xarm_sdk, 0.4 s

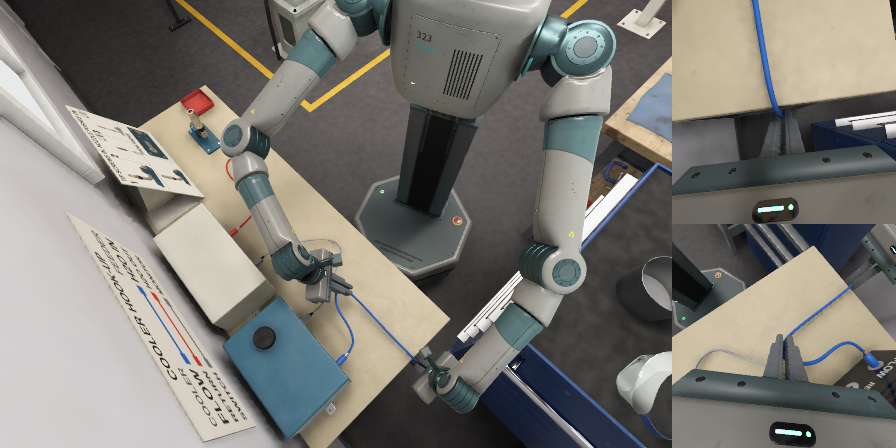R 603 -35 883, -18 41 -89, 91 40 0, 6. L 678 225 739, -17 -30 -94, -93 36 5, 6. Base. Camera 819 123 1862, -35 -26 -90, -45 89 -7
right.set_servo_cartesian([602.8, -34.6, 883.2, 180.0, -27.0, 113.9])
right.set_gripper_position(37)
left.set_servo_cartesian([678.0, 224.5, 738.9, 176.8, -20.0, -109.9])
left.set_gripper_position(38)
base.move(0.0, 0.0, 0.0)

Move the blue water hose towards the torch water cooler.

right.set_servo_cartesian([601.9, -34.4, 883.2, 180.1, -27.0, 113.9])
right.set_gripper_position(252)
left.set_gripper_position(0)
base.move(-0.1, 0.0, 0.0)
